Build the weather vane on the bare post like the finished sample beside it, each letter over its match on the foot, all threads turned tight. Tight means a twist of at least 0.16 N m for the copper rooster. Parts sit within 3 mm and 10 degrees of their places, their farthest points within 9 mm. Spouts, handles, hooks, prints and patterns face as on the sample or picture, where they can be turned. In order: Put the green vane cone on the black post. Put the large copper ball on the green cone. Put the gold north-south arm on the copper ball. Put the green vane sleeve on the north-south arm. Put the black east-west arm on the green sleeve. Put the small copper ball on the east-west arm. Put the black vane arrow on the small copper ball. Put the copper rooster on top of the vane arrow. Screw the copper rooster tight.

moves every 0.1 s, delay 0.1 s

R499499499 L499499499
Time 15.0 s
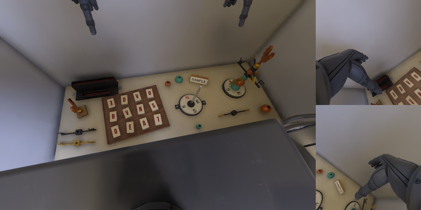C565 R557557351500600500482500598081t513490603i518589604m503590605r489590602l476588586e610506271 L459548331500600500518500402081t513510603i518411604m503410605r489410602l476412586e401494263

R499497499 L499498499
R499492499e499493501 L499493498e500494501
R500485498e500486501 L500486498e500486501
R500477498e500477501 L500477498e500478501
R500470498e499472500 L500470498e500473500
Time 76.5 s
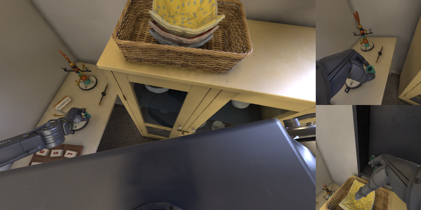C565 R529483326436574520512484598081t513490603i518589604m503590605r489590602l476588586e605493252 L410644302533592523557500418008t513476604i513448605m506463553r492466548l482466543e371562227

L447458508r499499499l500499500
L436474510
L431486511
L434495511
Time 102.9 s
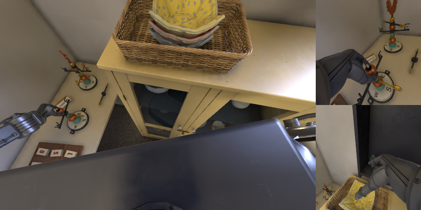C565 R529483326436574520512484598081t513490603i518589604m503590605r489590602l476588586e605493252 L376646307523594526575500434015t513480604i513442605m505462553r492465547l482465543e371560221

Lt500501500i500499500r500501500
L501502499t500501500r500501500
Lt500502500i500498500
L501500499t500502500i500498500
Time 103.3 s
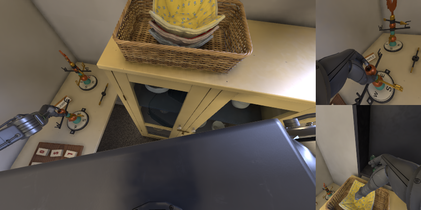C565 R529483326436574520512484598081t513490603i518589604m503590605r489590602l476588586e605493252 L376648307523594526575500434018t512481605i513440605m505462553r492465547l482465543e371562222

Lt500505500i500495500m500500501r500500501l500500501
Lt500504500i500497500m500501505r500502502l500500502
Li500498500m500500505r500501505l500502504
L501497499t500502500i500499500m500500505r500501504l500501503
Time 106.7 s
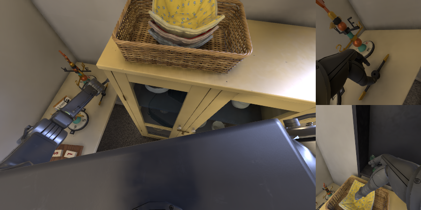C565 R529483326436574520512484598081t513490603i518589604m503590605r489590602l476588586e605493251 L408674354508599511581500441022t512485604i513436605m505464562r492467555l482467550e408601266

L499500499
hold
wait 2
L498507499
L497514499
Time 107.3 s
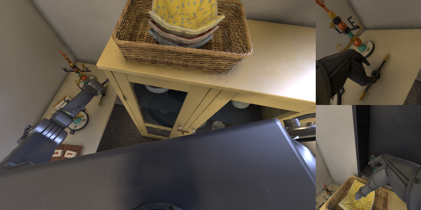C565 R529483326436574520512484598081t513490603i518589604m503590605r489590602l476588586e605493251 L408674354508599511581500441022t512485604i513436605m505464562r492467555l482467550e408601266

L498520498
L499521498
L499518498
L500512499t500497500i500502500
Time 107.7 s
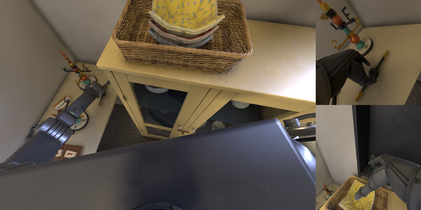C565 R529483326436574520512484598081t513490603i518589604m503590605r489590602l476588586e605493251 L407680354508599511581500441022t512485604i513436605m505464562r492467555l482467550e411602268

L500508499t500495500i500505500
L500505499
Lt500496500i500505500
Lt500497500i500505500
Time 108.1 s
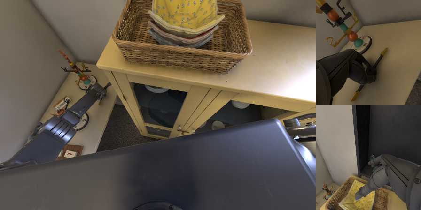C565 R529483326436574520512484598081t513490603i518589604m503590605r489590602l476588586e605493251 L407683354508599511581500441016t513481604i513440605m505464562r492467555l482467550e414603269

Lt500497500i500505500
Lt500496500i500505500
Lt500501500i500501500
Lt501494499i501507498r500499499
Lt501487497i502513496m500500498r500500498l500500498
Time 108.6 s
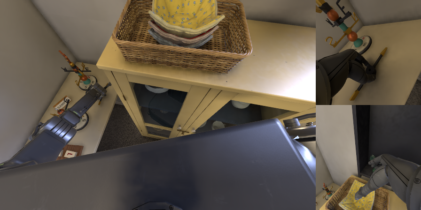C565 R529483326436574520512484598081t513490603i518589604m503590605r489590602l476588586e605493251 L407683354508599511581500441013t513479605i513444606m505464562r492467555l482467550e414603269

Lt501482495i502517494m500500497r500500497l501500498
L500499499
L500496499t502482494i503517494m500500497r500500498l501499498
L500491499r500500498
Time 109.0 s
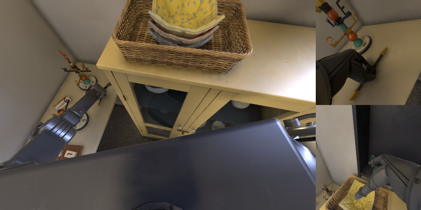C565 R529483326436574520512484598081t513490603i518589604m503590605r489590602l476588586e605493251 L407683354508599511581500441010t512477604i513446605m505464559r492467553l483467548e414603269

L500480499500501500500m500500497r500500498l500500498
L500468499500503500500t502483495r500500498l500500498e476491491
L500452499500506500500e466485488
L499439499500510500500i501518494m500500498r500500498l500500498
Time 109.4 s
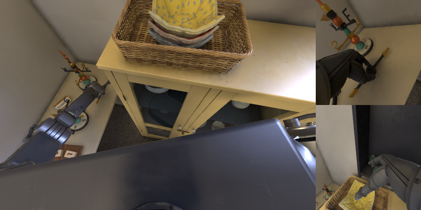C565 R529483326436574520512484598081t513490603i518589604m503590605r489590602l476588586e605493251 L407677354508599511580500440010t512477604i515446605m505463556r492467550l482467545e411602267

L498429497500513500500
L496425493500514499500
L492425486500515499500m500499498r500499499l500499499
L487428478500515500500e455465473
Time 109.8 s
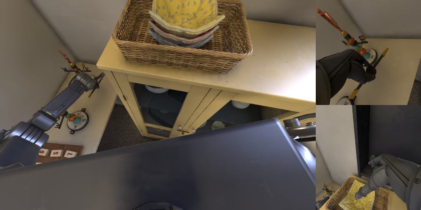C565 R529483326436574520512484598081t513490603i518589604m503590605r489590602l476588586e605493251 L406656353509599510572500431010t512477604i514446605m505463554r492467549l482467544e398596262

L479436467500516500500e454461464
L472446457500516500500e454457456
L466459448499515500500t503482495r499499499l500499499e457454447
L462471442499515500500
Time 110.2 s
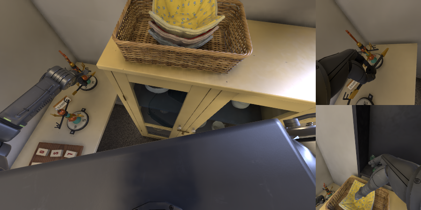C565 R529483326436574520512484598081t513490603i518589604m503590605r489590602l476588586e605493251 L400637343510599509559501420010t512477604i514446606m505462553r492466548l482466543e384584252

L460482438499515500500
L459490436500515499500
L459495436500515499500
L460498439500514500500
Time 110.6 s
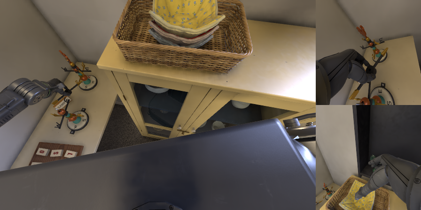C565 R529483326436574520512484598081t513490603i518589604m503590605r489590602l476588586e605493251 L387632325512599506546500411010t513477604i514446606m505462553r491465547l482465543e373569234

L467503450500511500500
L476507464499508500500
L486508478
L493505488
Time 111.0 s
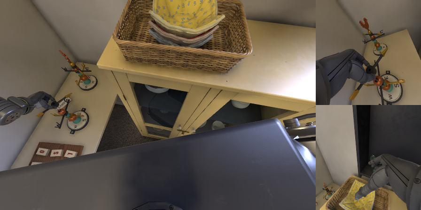C565 R529483326436574520512484598081t513490603i518589604m503590605r489590602l476588586e605493252 L377633310512599505535500406010t513477604i514446606m505462553r491465547l482465543e370553222

L498502494500501500500
L500500497
hold
hold
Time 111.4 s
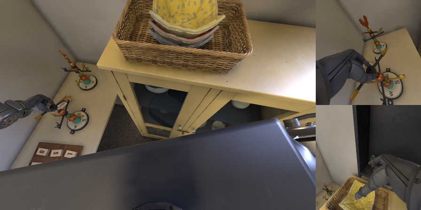C565 R529483326436574520512484598081t513490603i518589604m503590605r489590602l476588586e605493252 L376634308513599504534500406010t513477604i514446606m505462553r491465547l482465543e370551220

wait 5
L502499499
hold
hold
hold
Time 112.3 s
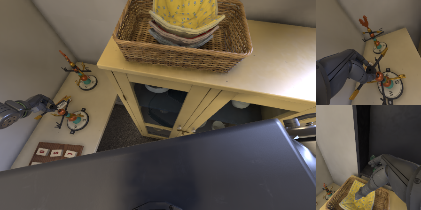C565 R529483326436574520512484598081t513490603i518589604m503590605r489590602l476588586e605493252 L376634308513599504534500406010t513477604i514446606m505462553r491465547l482465543e370551221

hold
L501499498500495499500
L501500498499491497500
L501503498499491497500
L501506498
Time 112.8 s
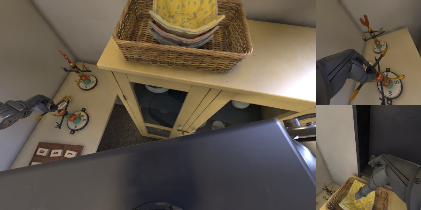C565 R529483326436574520512484598081t513490603i518589604m503590605r489590602l476588586e605493252 L376634308513599505537499407010t513477604i514446606m505462553r491465547l482465543e370551221

L501513498
L501518499500499500500
L501519499
L501516499t502487496i502514495r500499500
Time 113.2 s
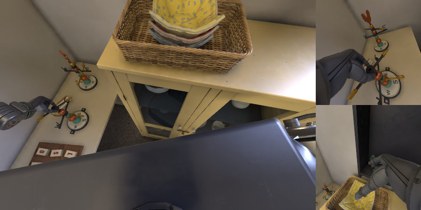C565 R529483326436574520512484598081t513490603i518589604m503590605r489590602l476588586e605493252 L376638308515599505542498409010t513477604i513446606m505462553r491465547l482465543e370554221

L501510499t501496499i501505499
L501505499t500501500i500499500r500501500
Lt500501500i500499500r500501500
Lt500502500i500499500
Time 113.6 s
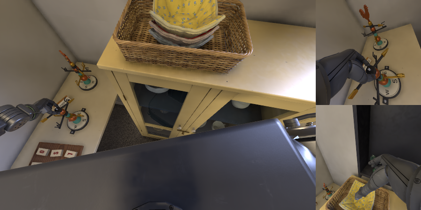C565 R529483326436574520512484598081t513490603i518589604m503590605r489590602l476588586e605493252 L376642308515599505542498409012t513478604i514445606m505462553r491465547l482465543e370556222

Lt500502500i500498500
Lt500505500i500494500m500500501r500500501l500500501
Lt500504500i499495499m500501505r500500503l501502502
Lt500502500i499497499m500500505r500499504l500501503
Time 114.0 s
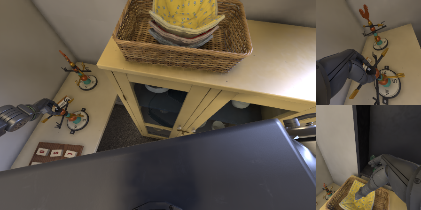C565 R529483326436574520512484598081t513490603i518589604m503590605r489590602l476588586e605493252 L376642308515599505542498409016t513481605i514441606m505462553r491465547l482465543e370557222

L501498499t500501500m500500505r500501505l500501505
L501491499t500502500i500498500m500500505r500500503l500501504
L501482499r500500503l501501503
L501471499r500500502l501501502
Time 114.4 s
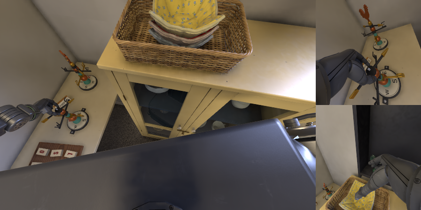C565 R529483326436574520512484598081t513490603i518589604m503590605r489590602l476588586e605493252 L376642308515599505542498409020t512483605i513438605m505463559r492466552l482467548e370556222

L501464499m500500501
L501464499m500500501r500500501l500500501
L501470499r500500501
L501480499
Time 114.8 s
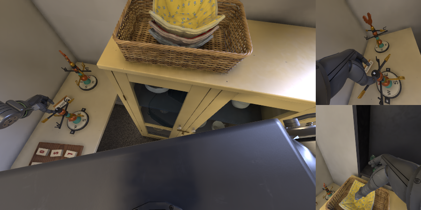C565 R529483326436574520512484598081t513490603i518589604m503590605r489590602l476588586e605493252 L376632308515599505542498409022t512485604i513437605m505463562r492466554l482468549e370550220

hold
hold
hold
hold
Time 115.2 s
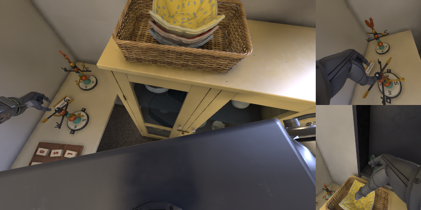C565 R529483326436574520512484598081t513490603i518589604m503590605r489590602l476588586e605493252 L376627308515599505542498409022t512485604i513437605m505463562r492466555l482467550e370547219

hold
Lt500503501i500496501m500500504r500501501
Lt500511501i501488501m499496519r500502510l501501503
Lt500519500i503481500m498476536r499494532l501499522
Lt500522498i504482499m498456537r497465545l497480539
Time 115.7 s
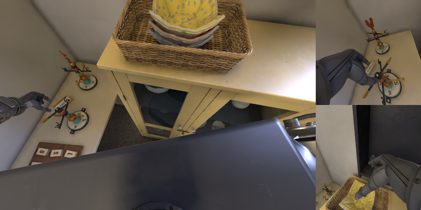C565 R529483326436574520512484598081t513490603i518589604m503590605r489590602l476588586e605493252 L376627308515599505542498409033t512491606i513429606m505463575r492468561l483468552e370547219

Li504488499m499456523r498443535l492452534
Li502492498m500472508l493447514
Li501496499m500485500r500477501l498467499
Lm500492499r500491498l500485494
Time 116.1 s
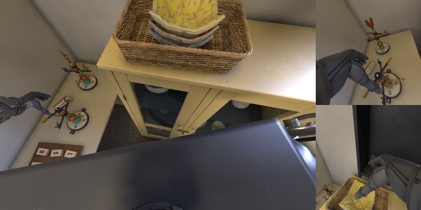C565 R529483326436574520512484598081t513490603i518589604m503590605r489590602l476588586e605493252 L376627308515599505542498409081t512510604i517413605m503417606r489415604l476421590e370547219

hold
L500500496500498500500t500493501i500505501m500504500r500502499l500514504
L496500485499492500500t500487501i500511501m500511500r500509500l501522505
L492502470497485498500t500485501i500512501m500512500r500512500l501522504
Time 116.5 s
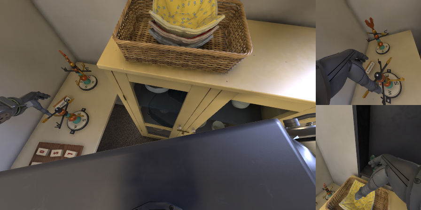C565 R529483326436574520512484598081t513490603i518589604m503590605r489590602l476588586e605493252 L376627307515599505543498410080t512506604i517415605m503413605r489413602l476422589e370547219

L486503453494478496500t500488500i500511500m500512500r500512500l501508501
L482504441491472493500t500489500i500511500m500512500r500512500l500504500
L479504433489468492500t500487500i500511500m500512500r500512500
L478505430488465492500t500489500i500510500m500512500r500512500
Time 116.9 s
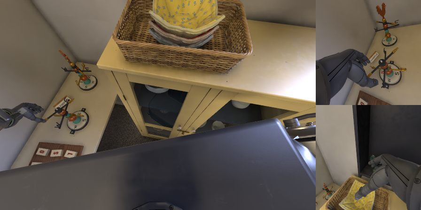C565 R529483326436574520512484598081t513490603i518589604m503590605r489590602l476588586e605493252 L372629293519598502562490422048t512490605i517430606m503429605r489429602l477437592e370539215

L478505428487462493500t500499500i500500499m500501500r500506500l500497500
L477505427487460494500t501494499i500504500m500502500r500506500l500501500e510474484
L478505426487457495500t500498500i500505500m500503500r500503500l500501500
L478505426488455497500t500496499i500503500m500502500
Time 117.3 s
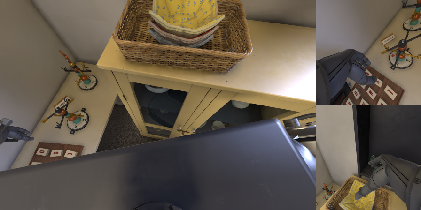C565 R529483326436574520512484598081t513490603i518589604m503590605r489590602l476588586e605493252 L364630271526596499586476456034t513483604i517436605m503435605r489438602l477437592e373528210

L479506426488453498500t500501500i500501500
L478506426489452500500t500499500i500502500m500501500
L478505426489451502500t501493499i500506499m500503499
L478505426490451503500t500500501i500502500m500503500
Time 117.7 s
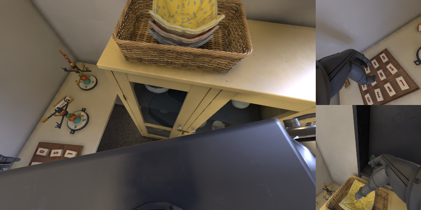C565 R529483326436574520512484598081t513490603i518589604m503590605r489590602l476588586e605493252 L357632249529596502596471506030t513481604i517439605m503438605r489440602l477438592e376523207

L479505426490452504500t500501500
L480505426490453505500
L480505426490456506500
L480505427490458506500t500501500
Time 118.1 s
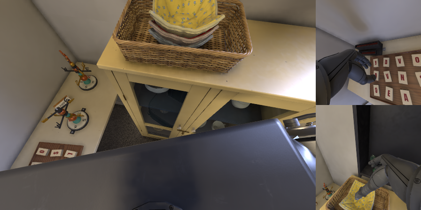C565 R529483326436574520512484598081t513490603i518589604m503590605r489590602l476588586e605493252 L350634226523597506580478555027t513480604i517441605m503440605r489440602l477438592e377520205

L479505427490460506500
L479505427491461507500
L479505427491463507500
L480506427492464508500
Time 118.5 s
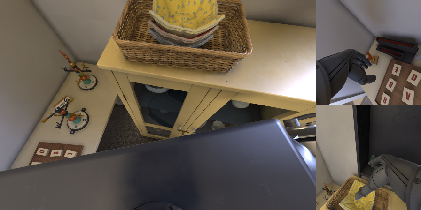C565 R529483326436574520512484598081t513490603i518589604m503590605r489590602l476588586e605493252 L343636203514599504550489586028t513481604i517441605m503440605r489440602l477438592e377522205

L480508428493464509500
L481514432495466510500
L483527441496473510500
L487538454498482509500
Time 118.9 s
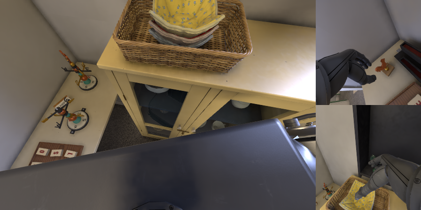C565 R529483326436574520512484598081t513490603i518589604m503590605r489590602l476588586e605493252 L336639181504600501514498599028t513481604i517441605m503440605r489440602l477438592e375528206

L492541472
L495535486499496504500
L498524495
L500514498
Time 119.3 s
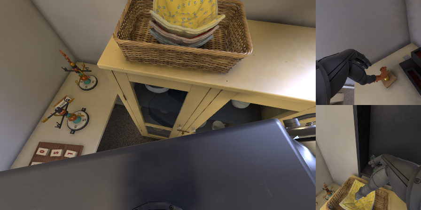C565 R529483326436574520512484598081t513490603i518589604m503590605r489590602l476588586e605493252 L333651171497600500502500600028t513481604i517441605m503440605r489440602l477438592e372542209

hold
hold
hold
hold
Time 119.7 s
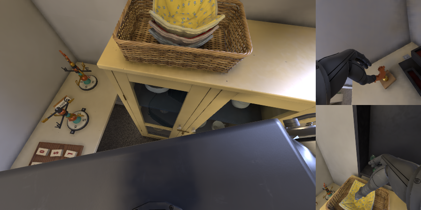C565 R529483326436574520512484598081t513490603i518589604m503590605r489590602l476588586e605493252 L333654171497600500502500600028t513481604i517441605m503440605r489440602l477438592e371546211

hold
hold
L501499501
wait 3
L501511499
L501523498
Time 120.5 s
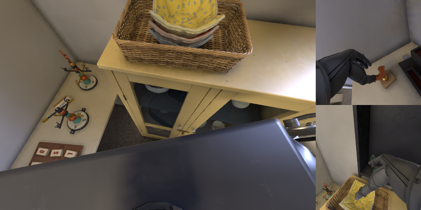C565 R529483326436574520512484598081t513490603i518589604m503590605r489590602l476588586e605493252 L333654171497600500502501600028t513481604i517441605m503440605r489440602l477438592e371546211

L501535498
L501538499
L501532500
L501523500t500498500i500503500m500503500r500503500l500503500
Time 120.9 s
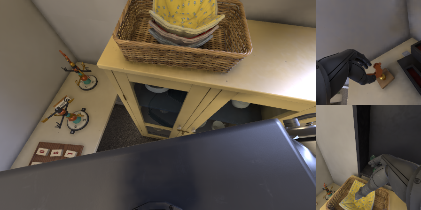C565 R529483326436574520512484598081t513490603i518589604m503590605r489590602l476588586e605493252 L333662171497600500502500600028t513481604i517441605m503440605r489440602l477438592e371556214

L501514499t500495500i500505500m500505500r500505500l500505500
L501508500i500506500m500505500r500505500l500505500
Lt500496500i500506500m500505500r500505500l500505500
Lt500496500i500506500m500505500r500505500l500505500
